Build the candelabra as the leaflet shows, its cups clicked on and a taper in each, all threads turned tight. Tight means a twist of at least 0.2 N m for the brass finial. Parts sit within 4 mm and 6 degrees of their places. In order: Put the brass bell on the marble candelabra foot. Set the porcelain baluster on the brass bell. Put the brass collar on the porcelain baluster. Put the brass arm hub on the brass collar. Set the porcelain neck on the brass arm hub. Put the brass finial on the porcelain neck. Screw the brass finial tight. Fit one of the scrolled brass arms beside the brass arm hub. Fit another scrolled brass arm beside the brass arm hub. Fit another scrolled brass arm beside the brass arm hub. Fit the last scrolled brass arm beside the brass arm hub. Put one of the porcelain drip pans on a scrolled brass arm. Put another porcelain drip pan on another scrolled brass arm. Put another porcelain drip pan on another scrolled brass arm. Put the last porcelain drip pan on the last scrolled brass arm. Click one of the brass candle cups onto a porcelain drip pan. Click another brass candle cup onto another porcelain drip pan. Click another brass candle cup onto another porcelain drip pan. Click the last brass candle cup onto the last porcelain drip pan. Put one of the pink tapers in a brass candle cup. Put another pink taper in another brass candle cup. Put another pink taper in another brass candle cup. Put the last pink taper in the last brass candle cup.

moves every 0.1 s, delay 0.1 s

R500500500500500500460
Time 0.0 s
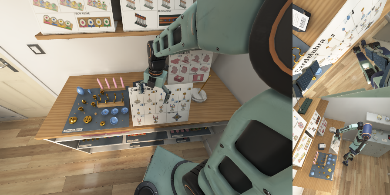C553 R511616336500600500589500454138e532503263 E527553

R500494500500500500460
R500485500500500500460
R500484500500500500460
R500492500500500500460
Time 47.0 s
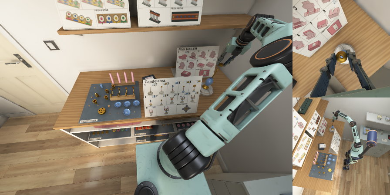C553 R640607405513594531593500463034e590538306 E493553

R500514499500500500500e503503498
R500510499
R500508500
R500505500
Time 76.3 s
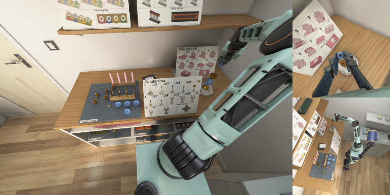C553 R640605406535582546580499440020e579523298 E493553

hold
hold
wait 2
R500507498
R500514496
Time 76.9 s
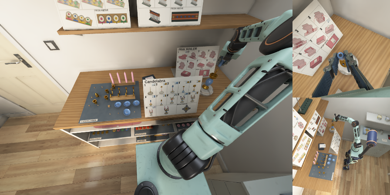C553 R640605406535582546580499440020e579523298 E493553

R500514497
R501509498
R500508499499500500500
R500508500e504503501
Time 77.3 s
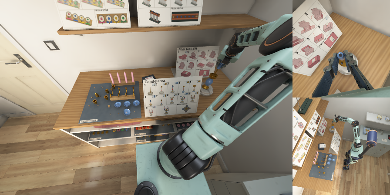C553 R640611404535582545580499440020e579523298 E493553

Re503503500
hold
hold
hold
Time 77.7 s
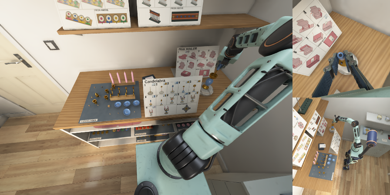C553 R640612404535582545580499440020e580524299 E493553

R500513500
R500525500
R500529500
R500524500
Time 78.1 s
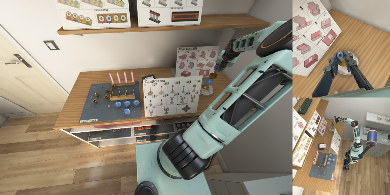C553 R640619404535582545580499440020e580525300 E493553

R499516500
R500508500500500500515
hold
R500501500
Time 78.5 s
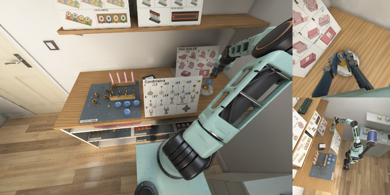C553 R640625404535582545580499440027e581527303 E493553

hold
R500500500
hold
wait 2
R493491491
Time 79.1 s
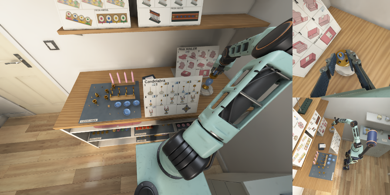C553 R640625404535582545580499440035e581527303 E493553

R484482483500499500512
R471478482500497500500
R461483487499495501500
R451490495498492501500
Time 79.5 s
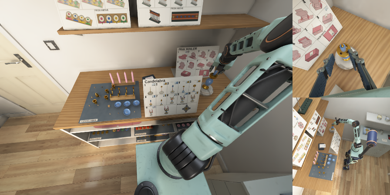C553 R631618398534582546582499443047e576520297 E493553

R446495502498490501500e486487490
R444497504498489501500
R444498504498489502500
R443498505498489502500
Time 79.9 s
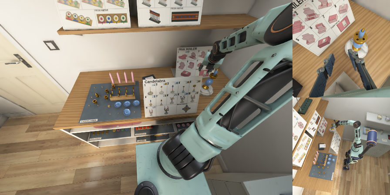C553 R607616398526583549589499455047e568513292 E493553

R444498504498489501500
R444498503498489501500
R444497504498489501500
R445497504498489501500
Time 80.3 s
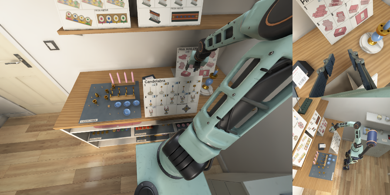C553 R583614400517585550596499471047e561510291 E493553

R444498504498489501500e493498500
R445499503498490501500
R445500503498489501500
R443501502498489501500
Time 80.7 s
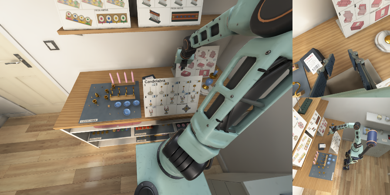C553 R558613402508586550599499486047e556508291 E493553

R444503501498489501500
R445505500498489501500
R444507500498489501500
R445510499499489500500e494505514
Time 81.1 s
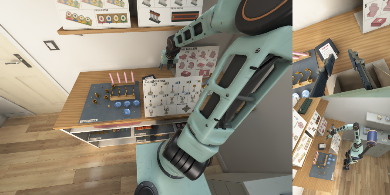C553 R534615402499588548600499503047e552508295 E493553

R445512497499489500500
R446512496498489500500
R445513496498489501500
R446514495498489500500
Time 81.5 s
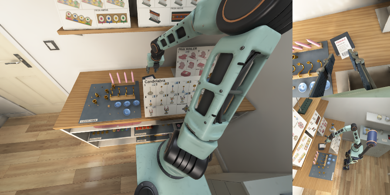C553 R509620401492589545598499520047e548511302 E493553

R447514494498489500500
R446514493499489500500
R447515492499489500500e485511520
R448516491499489500500e485513521
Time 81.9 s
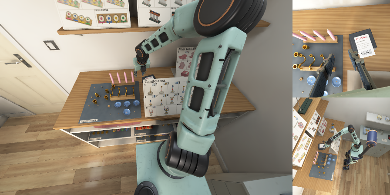C553 R486626399485590540593499536047e541515310 E493553

R447516491499489500500e482515521
R447516491498490500500
R447515491498490500500
R448516491499489500500
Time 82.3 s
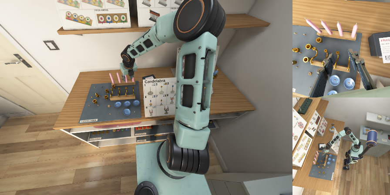C553 R462633395480592535587500550047e533521320 E493553

R449516491499489500500
R448516491499489499500
R447516491499489499500e473525518
R447516490499489500500e473527517
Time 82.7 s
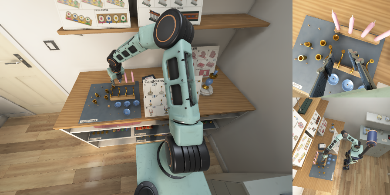C553 R439641391476593529577500564047e521530328 E493553

R449515491499490500500e471527513
R448515491500490500500e468529511
R448516491500489499500
R448516491499489499500
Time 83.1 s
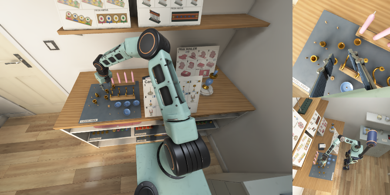C553 R416648387473593523566500575047e508543335 E493553

R449516491499490500500
R459513492500492500500
R470509494500494500500
R485504498
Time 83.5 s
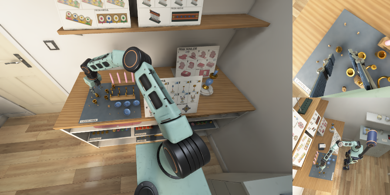C553 R397654384472594518554501584047e493558336 E493553

R495501500501499501500
hold
hold
R500500500500500500500
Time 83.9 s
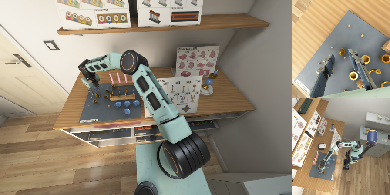C553 R394654383471594518553500585047e489561335 E493553

hold
R499507501
R496521503
R494530504
R493531503
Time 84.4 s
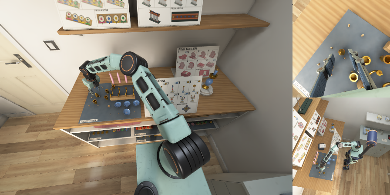C553 R393659384471594517553500585047e488564336 E493553

R495526503e492522502
R496520503e494519502
R497513501
R498506500
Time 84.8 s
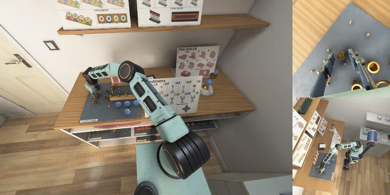C553 R391670385471594517553501585047e484573336 E493553

hold
hold
R500501500500500500490
R500501500500500500490
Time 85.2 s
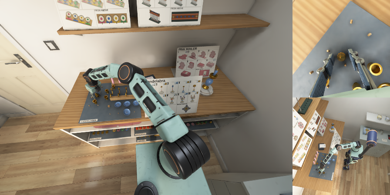C553 R390672385471594518553500585047e484574336 E493553

R500501500500500500470
hold
hold
hold
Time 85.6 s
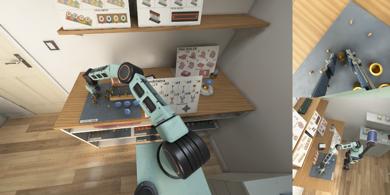C553 R390672385471594518553500585030e484574336 E493553

hold
hold
hold
hold
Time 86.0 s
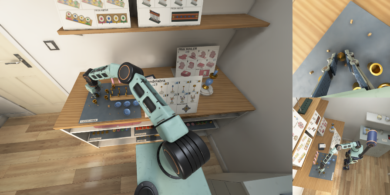C553 R390672385471594518553500585026e484574336 E493553

R500492500
R502483501
R510472501500502500500
R520468502500504500500
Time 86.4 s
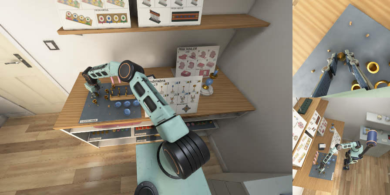C553 R391667386471594518553500585026e485572336 E493553

R533469504500506500500
R544473504499508499500
R550475504499509499500e537462500
R550475504499509500500e537464497
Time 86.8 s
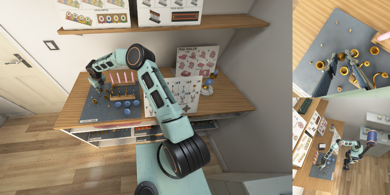C553 R407654387473594521562500579026e496555336 E493553

R548476504499509500500e534467493
R549475505499509499500e533468490
R549475505500509499500e532470488
R550476505500510499500e532472486
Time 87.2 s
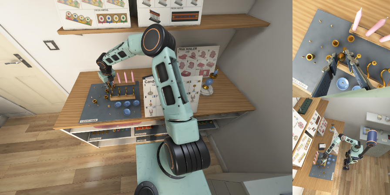C553 R429644389476594525572500569026e512540333 E493553

R550478504499510499500
R550479505499509500500
R550479505499509500500
R551480505500509499500
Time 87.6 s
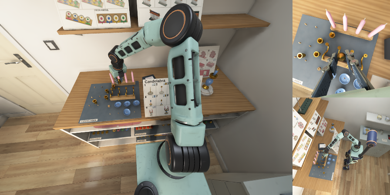C553 R451634390480594528581500558026e525527326 E493553

R551482505500509499500
R552484505499510500500
R553485505499510500500e525487482
R553485505500509499500e524488481
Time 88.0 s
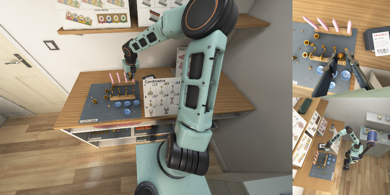C553 R474626392484594530589500545026e536519316 E493553

R553487505500509499500
R552488505500509500500
R554489505500509500500
R554491504499509499500
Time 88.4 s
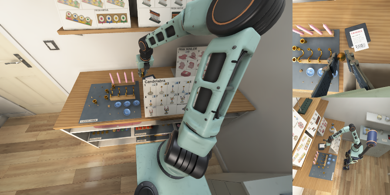C553 R497621394488594533594500533026e546514307 E493553

R555491505500510499500
R554491506500510499500e516497486
R553491505500509500500
R555492505500509500500
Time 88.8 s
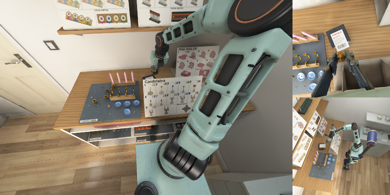C553 R521617396494594533598500519026e553511300 E493553

R554492504500509499500
R554493504500510499500
R554493505500510500500
R554494505500509500500
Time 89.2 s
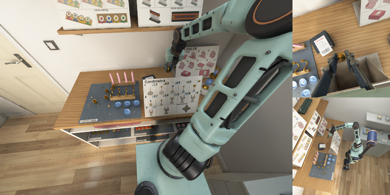C553 R545614398499594534600500505026e558511296 E493553

R555494505500509499500e516505497
R555494504500510499500
R555494504500510499500
R554494505500509499500
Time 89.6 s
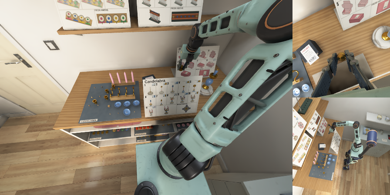C553 R569611400503594533600500490026e565513295 E493553

R554495505500509500500
R553496504501509500500
R543496503501508499500e514508502
R530496502500506499500
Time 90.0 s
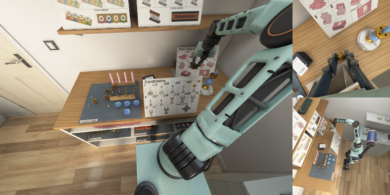C553 R593609402508594533597500477026e572517296 E493553

R516498501
hold
hold
hold
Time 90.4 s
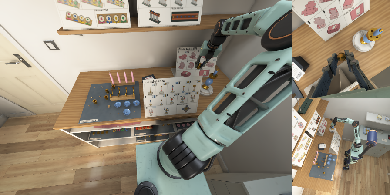C553 R599609402510594532596499473026e575519297 E493553

hold
B500496500
B500489500
B500481500
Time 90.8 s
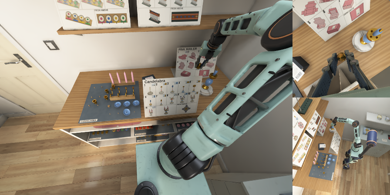C553 R599608402510594532596499473026e575519297 E493553

B500475500
B500471500
B500469500
B500469500
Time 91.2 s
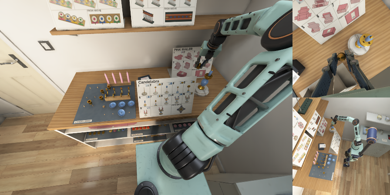C553 R598609402510594532596499473026e573519296 E493553

B500469500
B500472500
B500477500
B500484500
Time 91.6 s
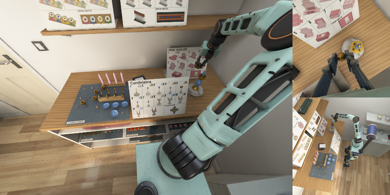C553 R598609402510594532596499473026e573519296 E493553

B500491500
hold
hold
hold
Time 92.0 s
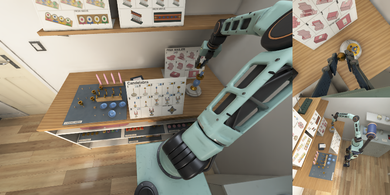C553 R598609402510594532596499474026e575519297 E493553

hold
hold
R507498500500504500500
R516496500500508500500
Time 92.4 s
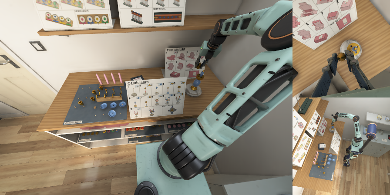C553 R599608402510594532596499473026e575519297 E493553

R523495499500512500500
R526494499501514500500
R521494499501512500500
R516496499500509499500
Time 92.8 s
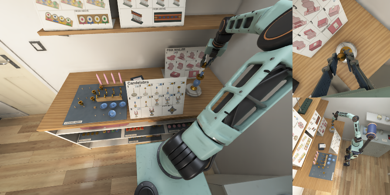C553 R609606402515594530590500456026e575520298 E493553

R508498500500505499500
hold
R500499500
hold
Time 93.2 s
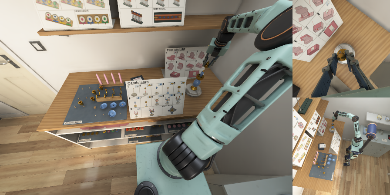C553 R612606402518594529587499450026e574521299 E493553

R500501500
R500510501
R501519501
R501519500
R501513500501500501500
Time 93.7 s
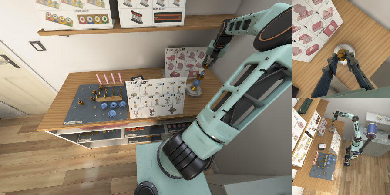C553 R612610402518594529587499450026e575522300 E493553

R500509499
R500508499500500500500
R500504500
hold
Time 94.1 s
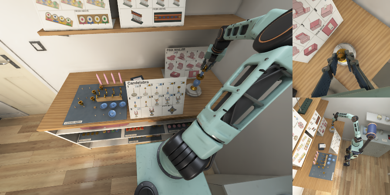C553 R612615402517594530587500450026e576523301 E493553

hold
R500499500500500500512
hold
R500500500
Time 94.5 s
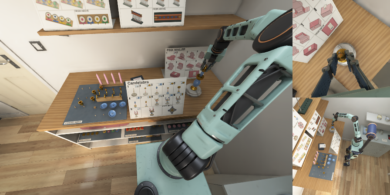C553 R612615402517594530587500450028e576523301 E493553

hold
R500500500498500501500
R500500500495500502500
R500501501491500504500
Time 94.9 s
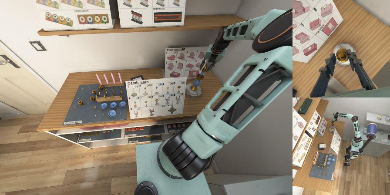C553 R612615402517594529587500450038e577523301 E493553

R501501501488500507500
R501500501487500508500
R501500500487500507500
R500500500489500506500
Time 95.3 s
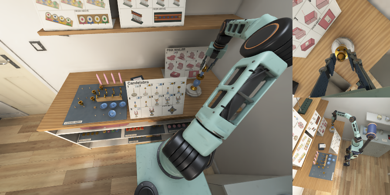C553 R612615402508599513587500450038e580532311 E493553

R499501501491500505500
R500501500494501503500
hold
hold
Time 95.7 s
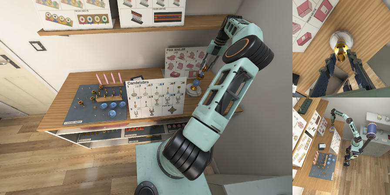C553 R612615402500600500587500450038e580544321 E493553

hold
hold
hold
hold
R500500500500490500500
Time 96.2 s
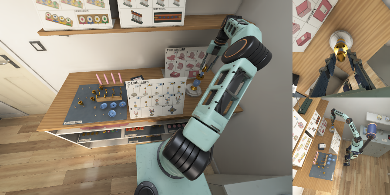C553 R612615403500600500587500450038e580544321 E493553

R500501500500473500500
R500502500500462500500e507504497
R500502500500458500500
R501502500500458500500
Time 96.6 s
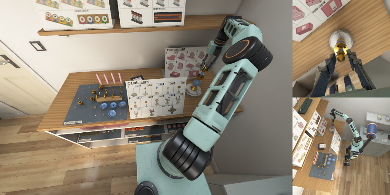C553 R612615403500600500598500483038e582545320 E493553

R500502500500458500500
R500502500500458500500
R501502500500458500500
R500502500500458500500
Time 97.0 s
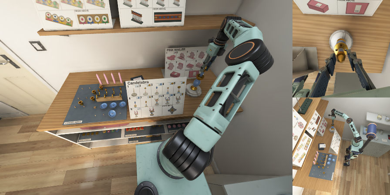C553 R612616403500600500589500545038e584546320 E493553

R500502500500459500500
R500502500500458500500e506505498
R500502500500458500500
R500502500500458500500
